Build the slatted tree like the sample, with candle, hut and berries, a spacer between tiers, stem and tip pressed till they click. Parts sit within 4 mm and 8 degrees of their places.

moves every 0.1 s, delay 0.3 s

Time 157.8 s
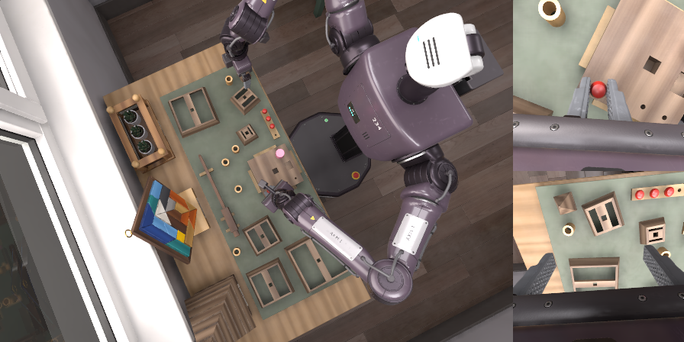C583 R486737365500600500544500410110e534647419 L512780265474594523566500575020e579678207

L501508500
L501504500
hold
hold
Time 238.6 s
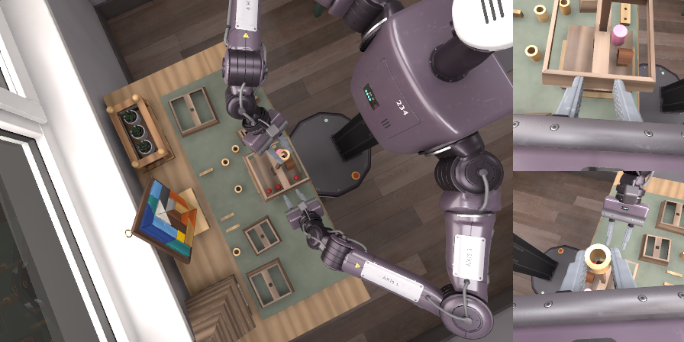C583 R520698284553571453434500425028e497648394 L530753261470574560590500544036e615668195

R501525501
R501534501
R500541501
R500543501
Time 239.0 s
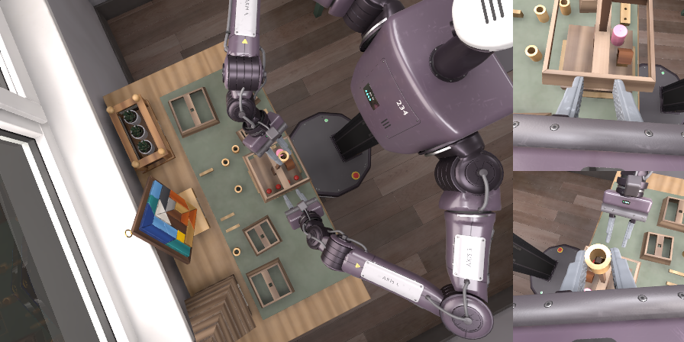C583 R520705284553571453434500425028e497649394 L531753261470574560590500544036e615668195

R501543501
R501543502
R501543501
R501543501
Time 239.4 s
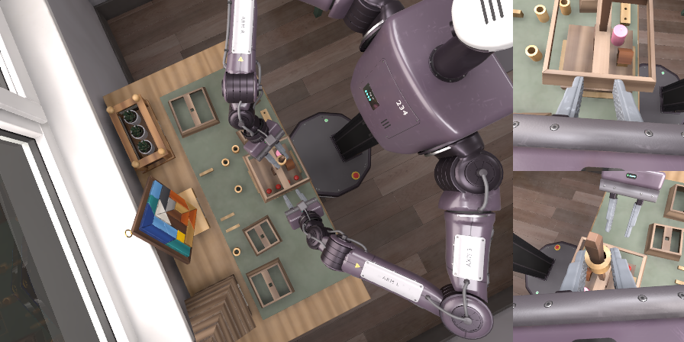C583 R520723284553571453434500425028e496655392 L530753261470574560590500544036e615668195

R501543502
R500540501
R501535501
R501526501
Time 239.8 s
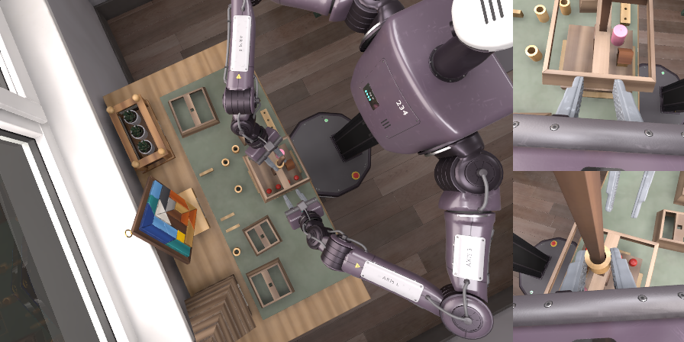C583 R520742284553571453434500425028e495664388 L530753261470574560590500544036e615668195

R501516501500500500512e499505492
R500507501
hold
R501500501
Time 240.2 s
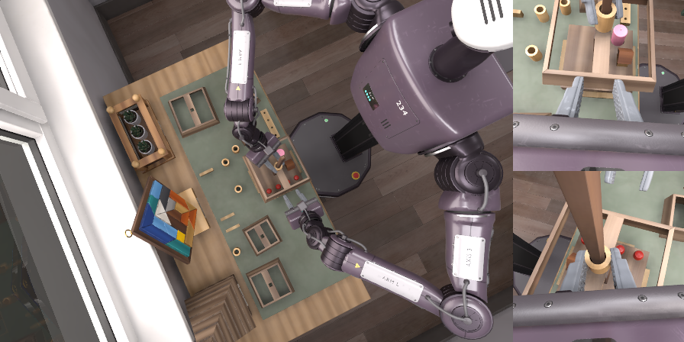C583 R520756284553571453434500425028e495671385 L530753261470574560590500544036e615668195

hold
hold
hold
hold
